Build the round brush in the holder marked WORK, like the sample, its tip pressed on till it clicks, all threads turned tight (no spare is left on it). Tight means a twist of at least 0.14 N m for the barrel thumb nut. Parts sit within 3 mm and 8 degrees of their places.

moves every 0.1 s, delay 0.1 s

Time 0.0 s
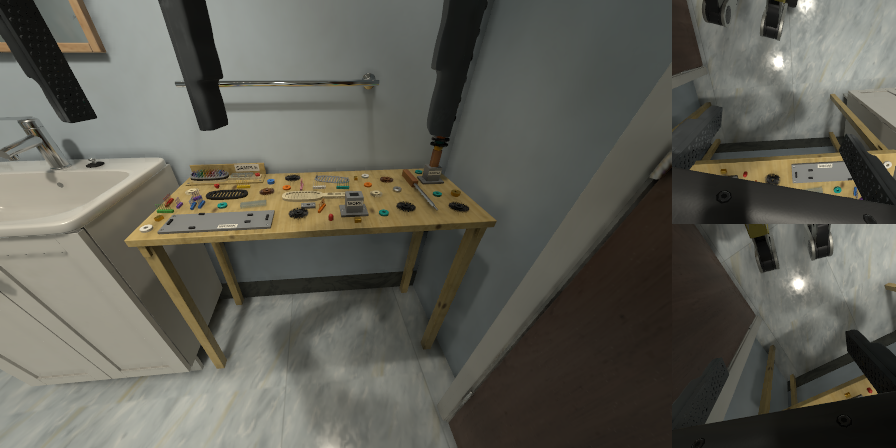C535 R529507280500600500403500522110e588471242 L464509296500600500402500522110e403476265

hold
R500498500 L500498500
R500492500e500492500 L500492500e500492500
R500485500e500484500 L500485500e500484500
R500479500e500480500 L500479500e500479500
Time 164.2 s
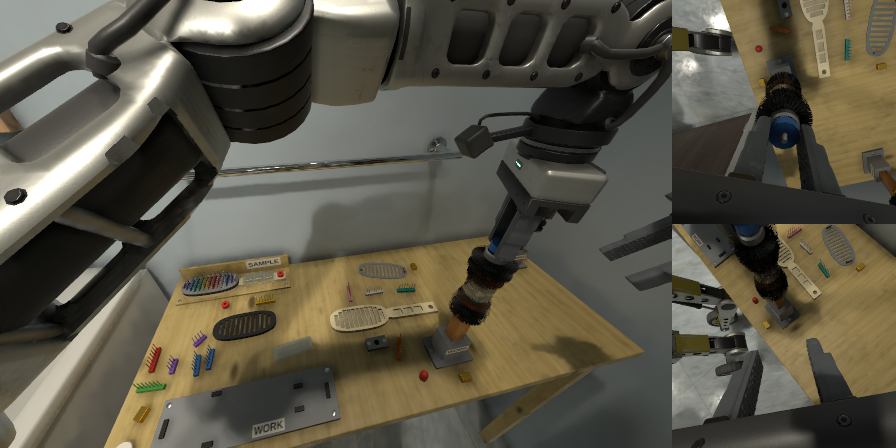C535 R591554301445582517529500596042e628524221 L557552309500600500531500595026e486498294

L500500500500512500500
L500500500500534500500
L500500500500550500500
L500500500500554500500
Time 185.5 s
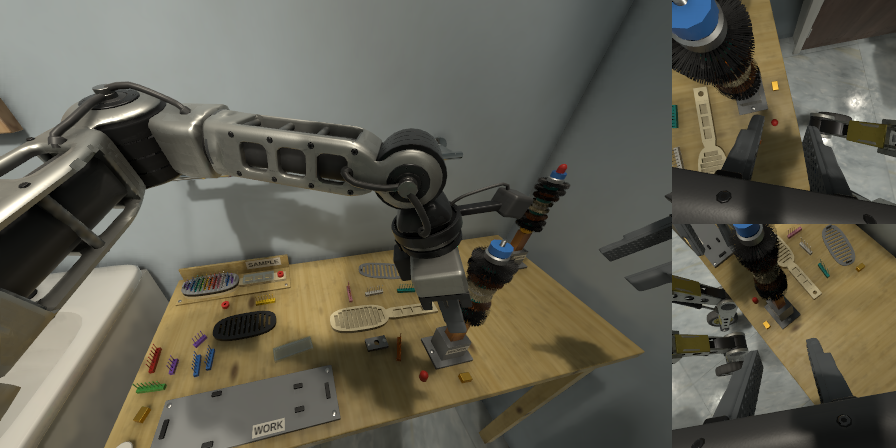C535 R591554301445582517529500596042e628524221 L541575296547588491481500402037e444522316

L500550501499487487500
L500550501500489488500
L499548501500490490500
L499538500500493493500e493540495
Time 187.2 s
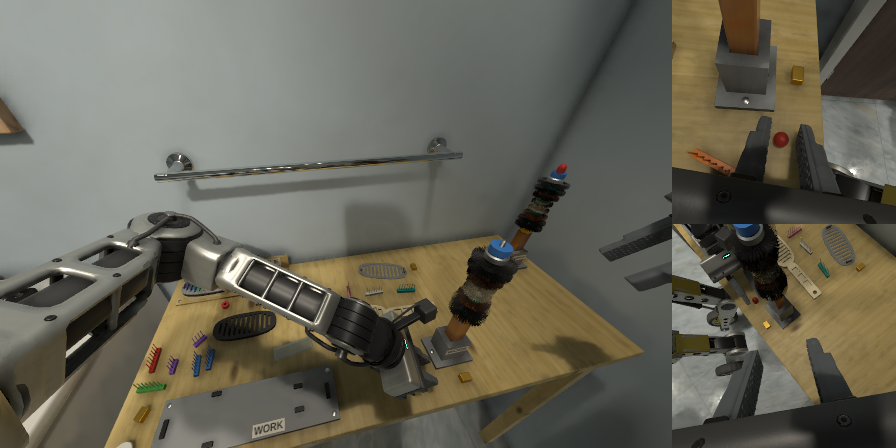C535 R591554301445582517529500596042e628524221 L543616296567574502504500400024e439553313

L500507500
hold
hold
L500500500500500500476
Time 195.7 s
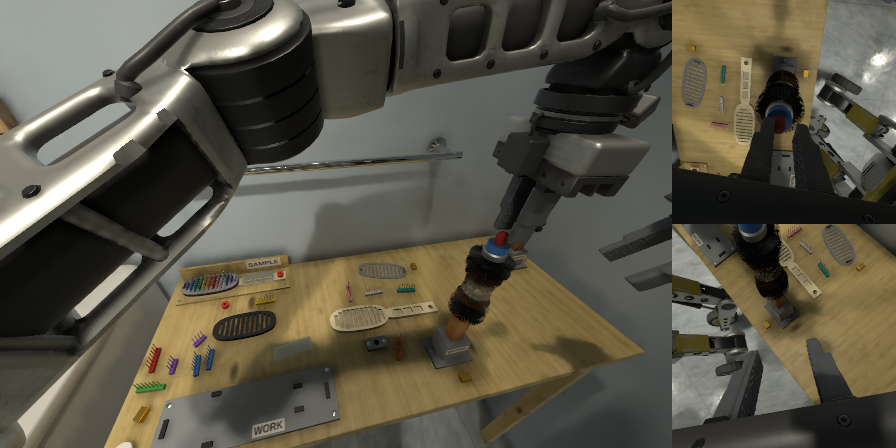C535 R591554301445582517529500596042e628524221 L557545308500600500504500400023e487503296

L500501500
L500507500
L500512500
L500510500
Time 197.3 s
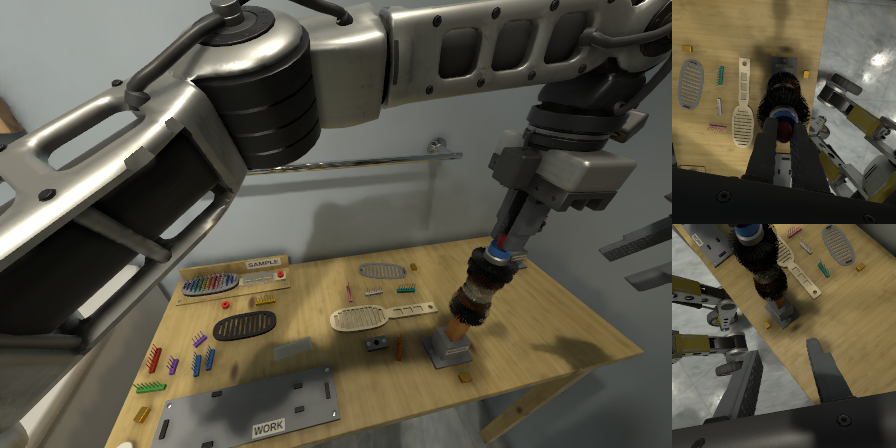C535 R591554301445582517529500596042e628524221 L557549308500600500504500400014e486504298

hold
hold
L500502500
L500504500
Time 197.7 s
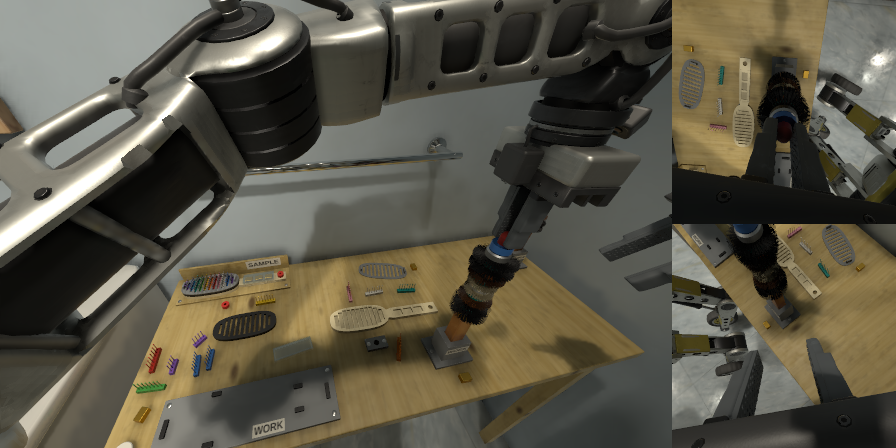C535 R591554301445582517529500596042e628524221 L557548308500600500504500400014e486504297

L500503501
L500501500500500500522
hold
L500500500
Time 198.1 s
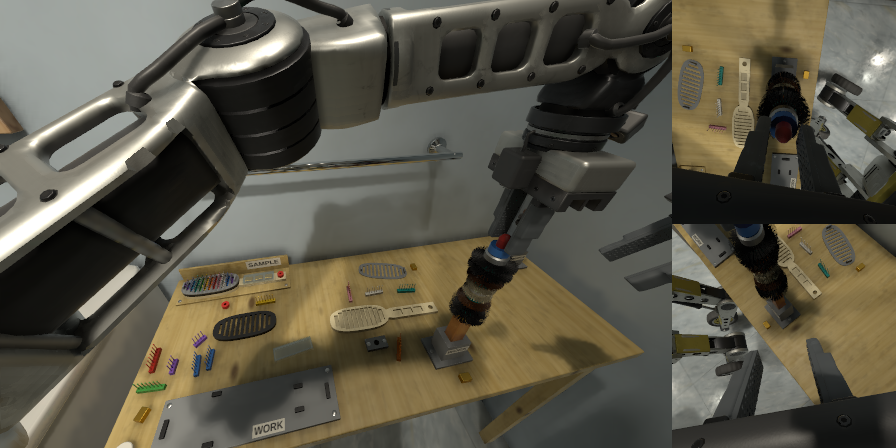C535 R591554301445582517529500596042e628524221 L557549308500600500504500400036e486504298

hold
L499499500
L497494500
L493488501
L487481504500500497500
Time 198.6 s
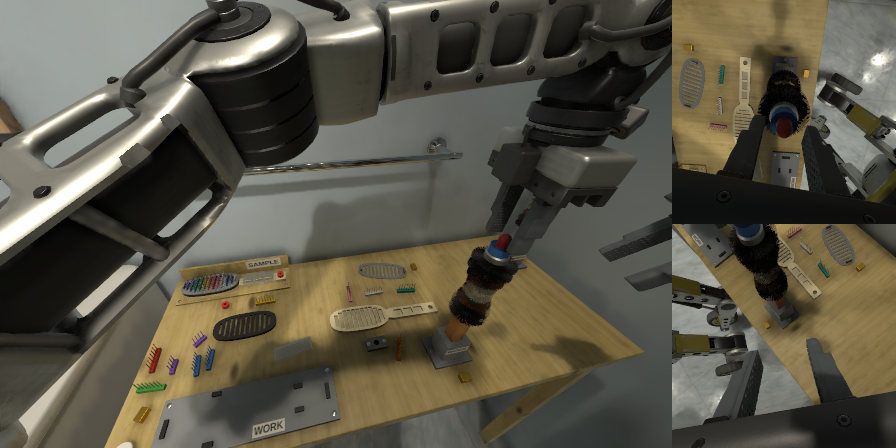C535 R591555301445582517529500596042e628524221 L556547308500600500504500400036e486504298

L481477507500500493500
L478476512501500489500e459486513
L479479513501500488500
L483484511500500491500
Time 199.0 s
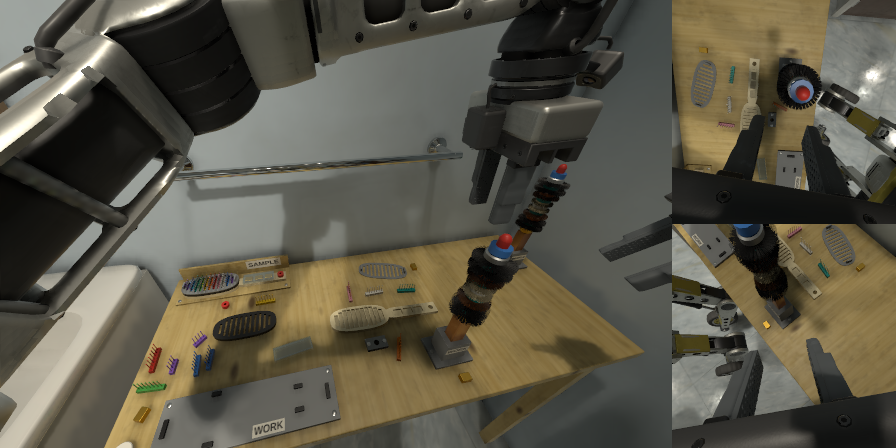C535 R591554301445582517529500596042e628524221 L548537313513599501504501400036e473498302

L489489508500500494500
L495495504500500497500
hold
hold
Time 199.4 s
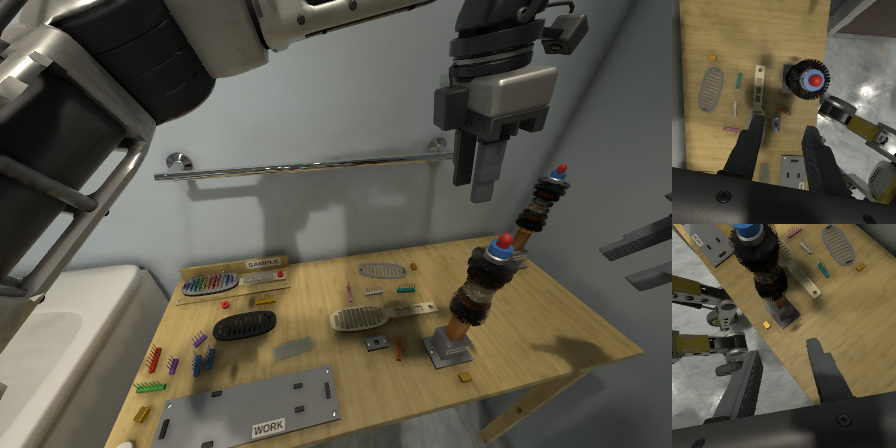C535 R591554301445582517529500596042e628524221 L544533315521598501504500400036e463497305

hold
hold
hold
hold
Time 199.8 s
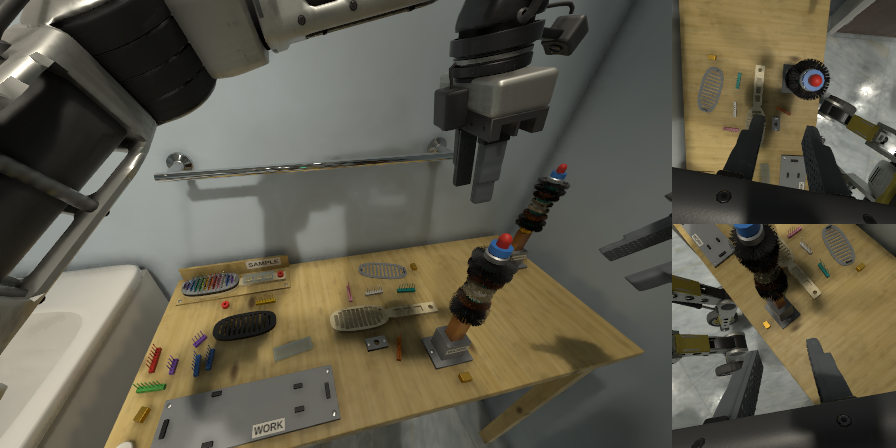C535 R591554301445582517529500596042e628524221 L544534315520598501504500400036e463497305

hold
hold
hold
hold
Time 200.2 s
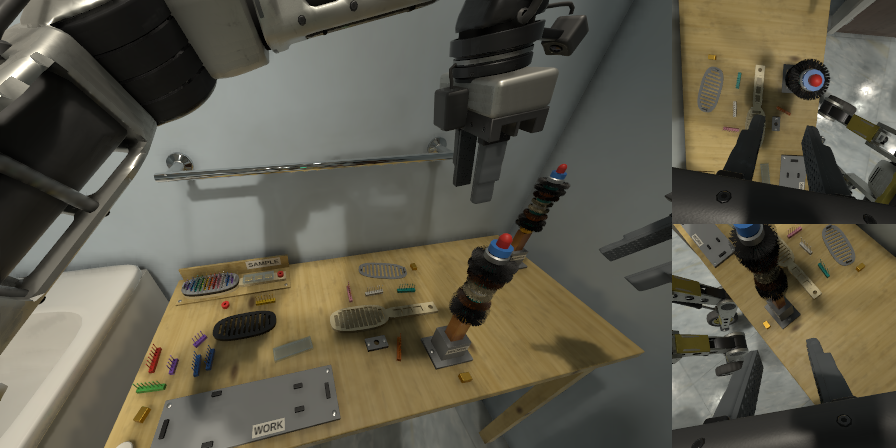C535 R591554301445582517529500596042e628524221 L544534315520598501504500400036e463497305

done
